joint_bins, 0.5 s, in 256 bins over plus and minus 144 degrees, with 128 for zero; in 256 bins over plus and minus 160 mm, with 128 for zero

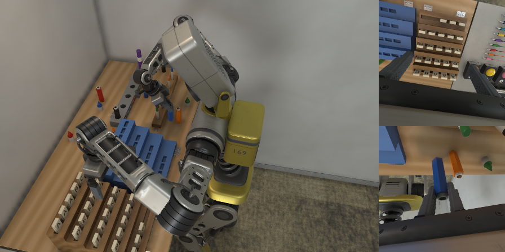R joints 114 41 -119 120 -57 90 47, 275 -189 150, -46 -18 -87, 37 -93 0, 23. L joints 12 125 15 113 133 -98 28, 290 342 361, 0 0 -100, 0 100 0, 110. Torso joints 434. Base. Camera -73 776 1159, 17 -65 -74, -97 -26 0

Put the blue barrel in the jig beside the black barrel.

127 119 129 105 121 139 99 0 128 128 128 128 128 128 128 255 128 128 128 128
